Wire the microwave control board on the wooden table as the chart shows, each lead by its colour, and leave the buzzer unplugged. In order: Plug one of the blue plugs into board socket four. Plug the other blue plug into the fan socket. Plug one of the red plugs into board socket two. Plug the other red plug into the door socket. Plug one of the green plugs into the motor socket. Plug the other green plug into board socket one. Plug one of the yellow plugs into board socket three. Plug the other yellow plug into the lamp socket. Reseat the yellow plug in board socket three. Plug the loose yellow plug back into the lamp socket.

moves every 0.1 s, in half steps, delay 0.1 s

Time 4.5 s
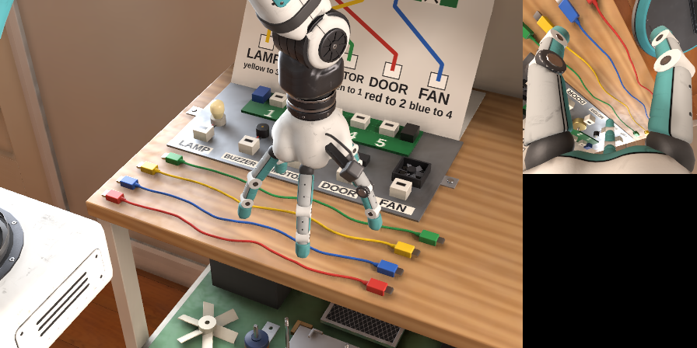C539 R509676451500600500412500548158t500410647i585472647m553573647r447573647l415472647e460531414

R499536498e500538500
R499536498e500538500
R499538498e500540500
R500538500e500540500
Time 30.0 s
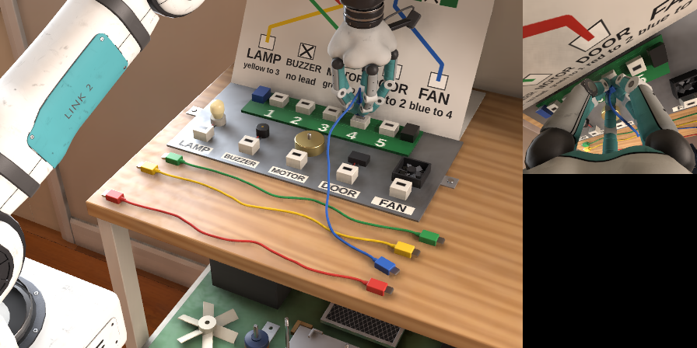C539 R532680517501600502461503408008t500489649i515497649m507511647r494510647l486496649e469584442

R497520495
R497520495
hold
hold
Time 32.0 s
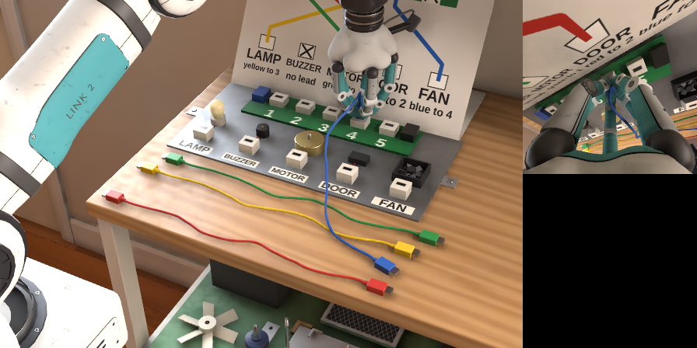C539 R532681517501600502460502408008t500489649i515496649m507511647r494510647l486496649e469585442

Rt500511494i502498500m498496497r501497498l499498500
Rt500491500i506496500m504506500r496506500l494497500
R499494498i506495500l494496500
Rt500491499i506496500m504505500r496505500l494497500
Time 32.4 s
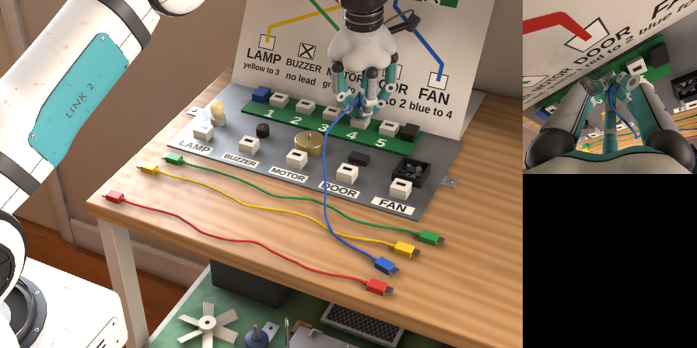C539 R532681517501600502460503408013t500486649i518494649m509513647r493512647l484495648e469584442

Rt500491499i501500499m504505500r495505500l498499499
Rt500491498i497502497m504505500r495505500l501501498
Rt500490499m503503500
Rt500491499l502501499
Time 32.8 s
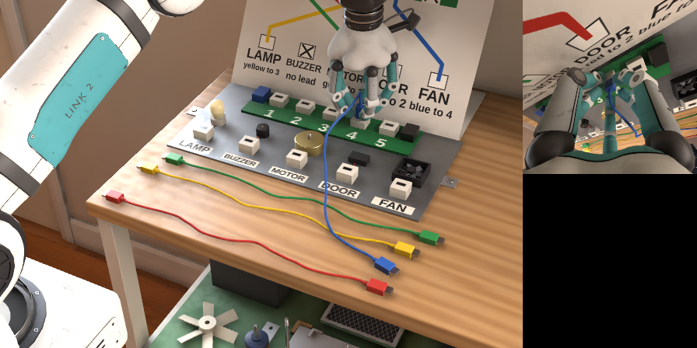C539 R532681517501600502460503408031t500474647i519493647m513519647r488518647l481493647e469584442

Rr499501500
hold
hold
hold
R499472498502496499500
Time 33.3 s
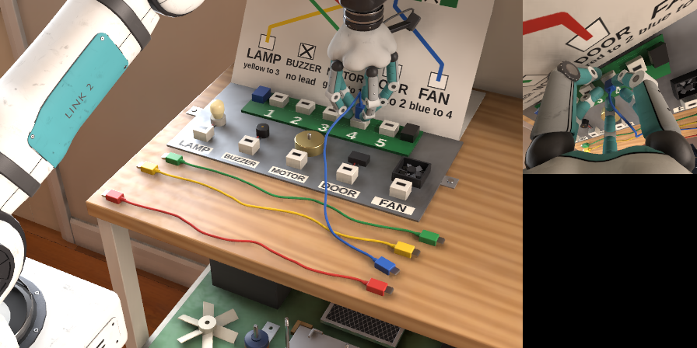C539 R532681517501600502460503408038t500467647i518494646m514520647r486520647l483494647e469584442

R500448496505488497500
R499448480514470488500
R495464464524454481500
R495472455523444479500
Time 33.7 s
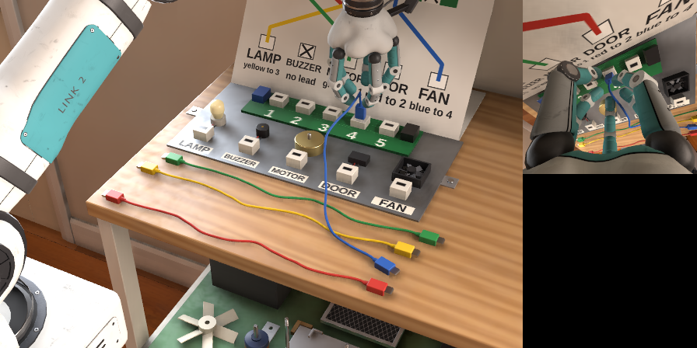C539 R532673516505600508472509404039t500467647i518494646m514520647r486520647l483494647e466576438

R498484447510436484500
R499494445495430487500
R499496445491428487500
R497494445491428487500
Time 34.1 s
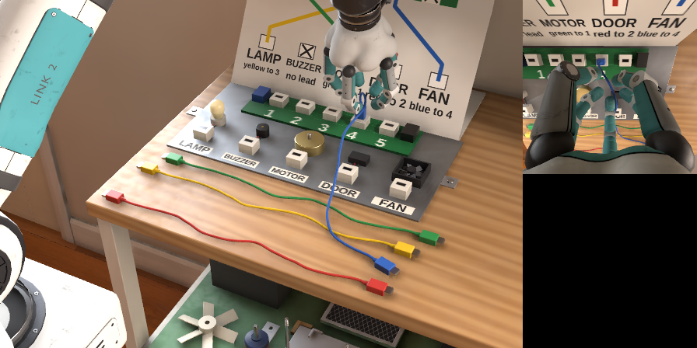C539 R532669504510597520528517405039t500467647i518494646m514520647r486520647l483494647e461562425

R498492447492428488500
R499494449492428488500
R498496452489428488500
R499498453487428491500
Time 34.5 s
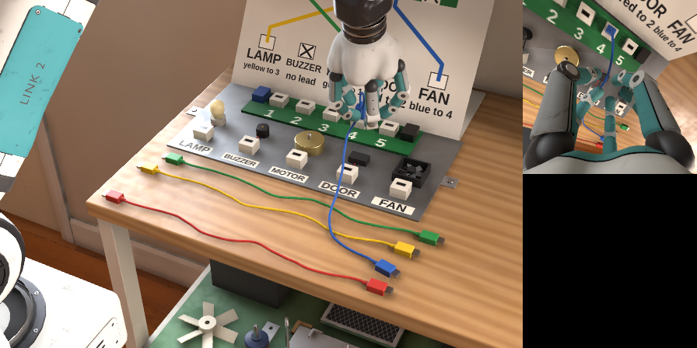C539 R532668494508598520570508429039t500467647i518494646m514520647r486520647l483494647e460559421

R498498456482428496500
R498498456481428498500
R500498455482428500500
R499498453482426500500
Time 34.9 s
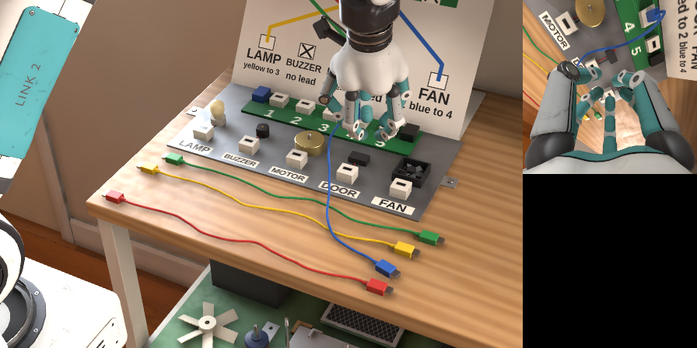C539 R531668484504599512597499476039t500467647i518494646m514520647r486520647l483494647e460558418

R498500456483426502500
R498500456488428504500
R498498456492428502500
R499498453496426500500
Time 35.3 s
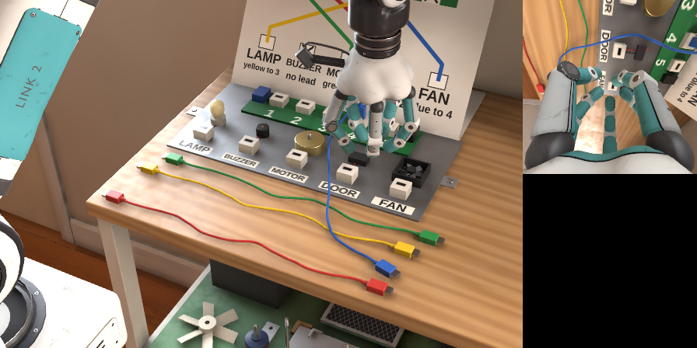C539 R531668474500600501595500532039t500467647i518494646m514520647r486520647l483494647e461558417

R497498454500426500500
R496498453500428500500
R498498452500428500500
R498498452500426500500
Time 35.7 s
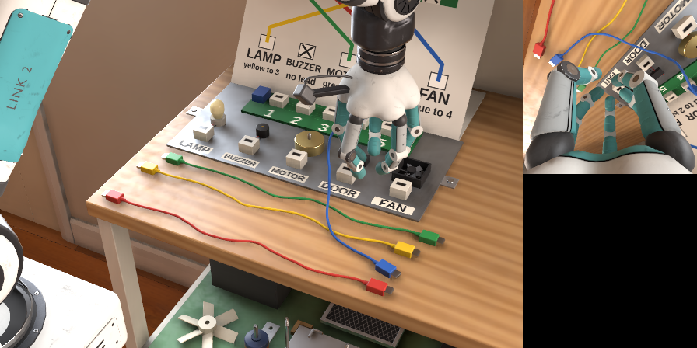C539 R531668464500600500563500578039t500467647i518494646m514520647r486520647l483494647e459555412

R499498449500426500500
R498498447500426500500
R496500444500426500500
R495502442500428500500
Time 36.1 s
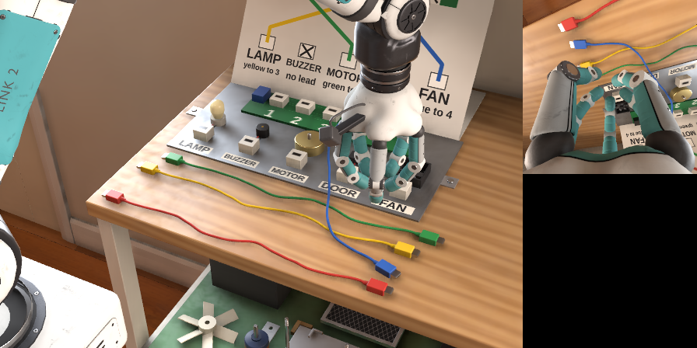C539 R531668453500600500511500599039t500467647i518494646m514520647r486520647l483494647e458552407

R497508441500428500500
R498518447500434500500
R499528462500448500500
R498528479499464498500
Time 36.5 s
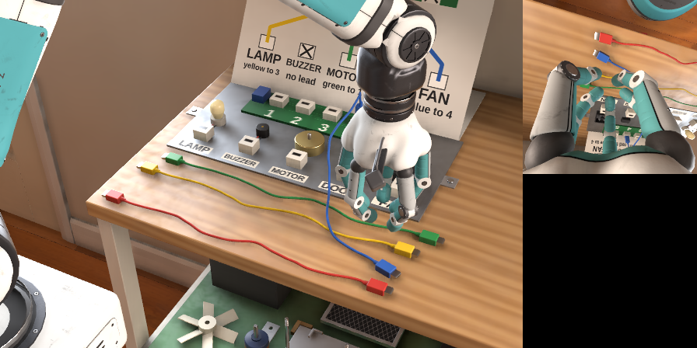C539 R531671440500600500459499591039t500467647i518494646m514520647r486520647l483494647e456550402

R499516489499484498500
R498502496500496500500
hold
hold
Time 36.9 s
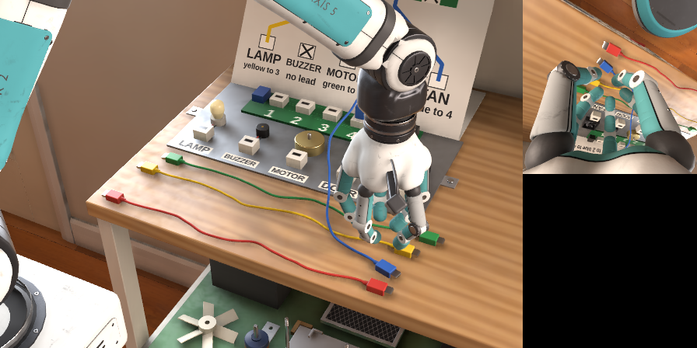C539 R531675438500600500444500583039t500467647i518494646m514520647r486520647l483494647e458551402

R498512496500488500500
R498526496500476500500
R497530495500474500500
R497528495500476500500
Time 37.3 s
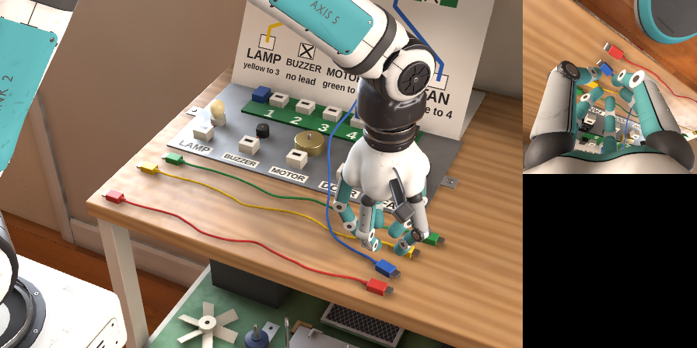C539 R531678437500600500435500576039t500467647i518494646m514520647r486520647l483494647e459551403

R498532496500484500500
R499532498
R499526498
R497518499
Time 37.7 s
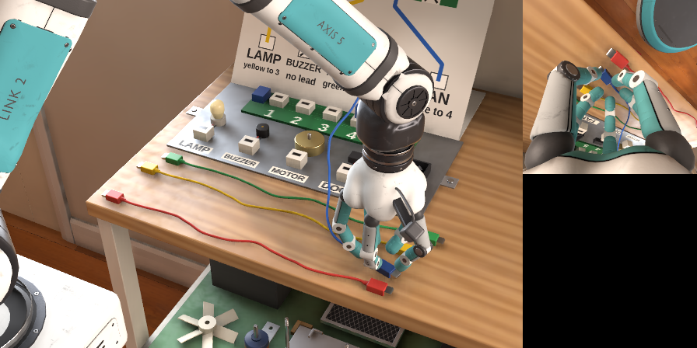C539 R530686437499600500428500569039t500467647i518494646m514520647r486520647l483494647e463554404

R499512498
R499510498
R499508498
R499508498t500501500
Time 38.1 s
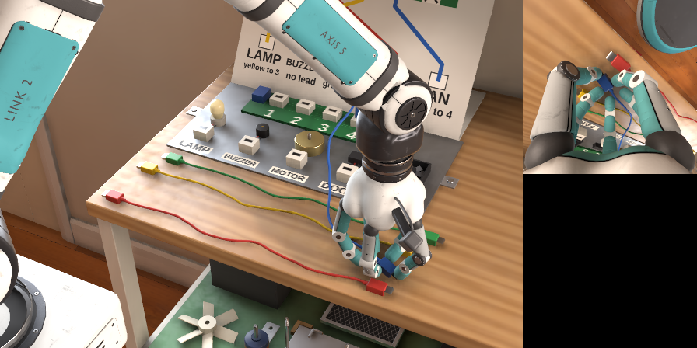C539 R530689437499600500428500570039t500467647i518494646m514520647r486520647l483494647e465555405

Rt500502499
Ri500501501
Rt500502499m500500499r499500499
hold
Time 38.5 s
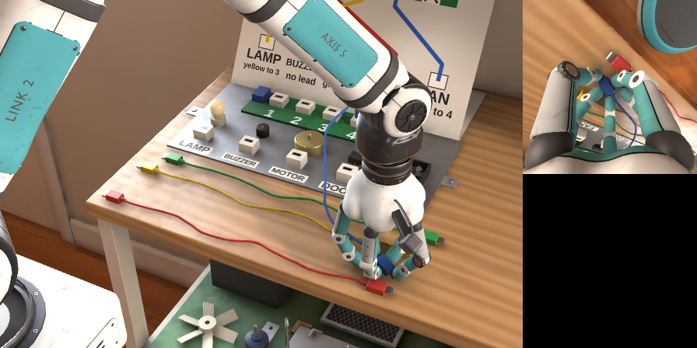C539 R530689437499600500428500569037t500468646i517494647m514520647r486520647l483494647e465556405

Rt500501501i498501500m499498499r500498500l502501500
Rt500500501i496501500m498497500r502496500l504502500
Rt500498502r503497500
Rt500497501i498500500m497497500r503497500l501501500
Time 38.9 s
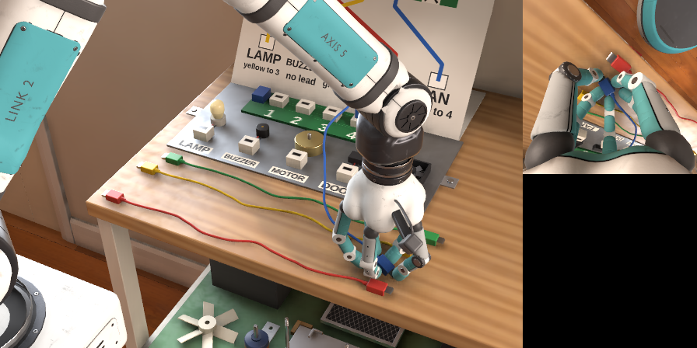C539 R531689437500600500428500570034t500469647i515495647m513518646r486518646l485495647e465556405

Ri500500501m498497500r502498500l499500500
Rt500498500l499500501
Rt500498499i501500501l499500501
Rt500500499
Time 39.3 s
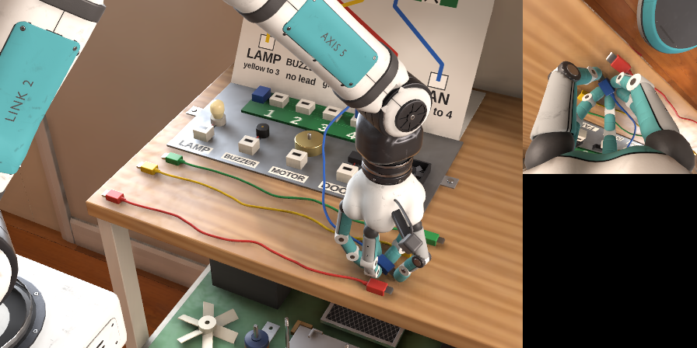C539 R530689437500600500428500570032t500466647i515495647m511515646r489515646l484495647e465556405

hold
Rt500501500
hold
hold
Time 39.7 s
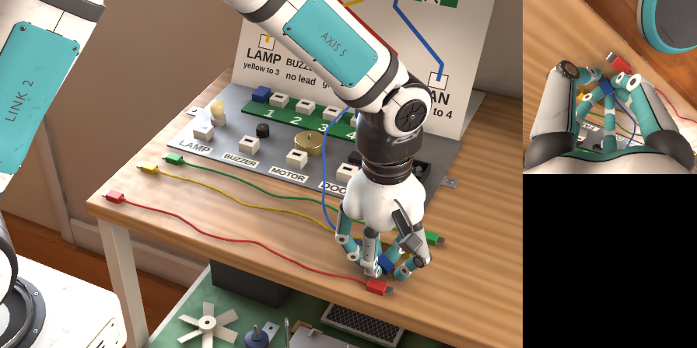C539 R531689437500600500428500570031t500467646i515496647m511515646r489515646l485495647e465556405

R498478501502506499500
R498452505503514501500
R498434523503526501500
R500434545504538503500
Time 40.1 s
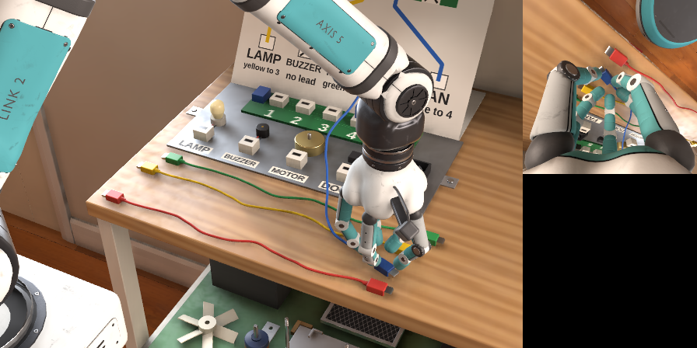C539 R530683438499600501434499575031t500467646i516495648m511515646r489515646l484495648e462554404

R499448564504546503500
R500466579504552504500
R499480586506558504500
R500490588507560501500
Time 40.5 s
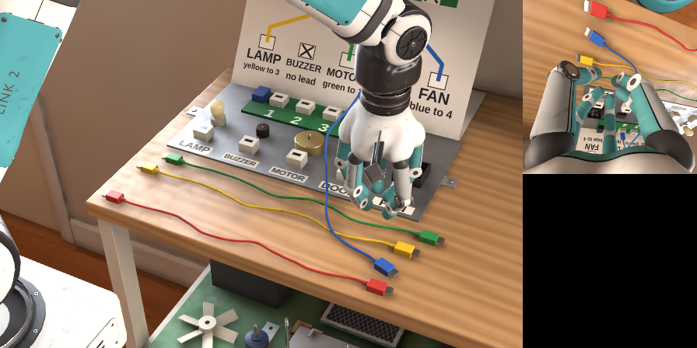C539 R530673454498600504466495594031t500467646i516495648m511515646r489515646l484495648e459553407

R497494587507560501500
R497498587509558500500
R497500587516556496500
R497500587519554493500
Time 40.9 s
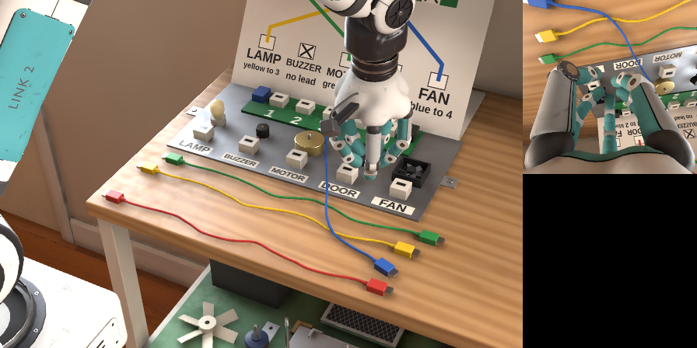C539 R530672476503599512515488598031t500467646i516495648m511515646r489515646l484495648e460556415

R498506580510548497500
R498516571499540503500
R500526549497528504500
R499532525499518503500
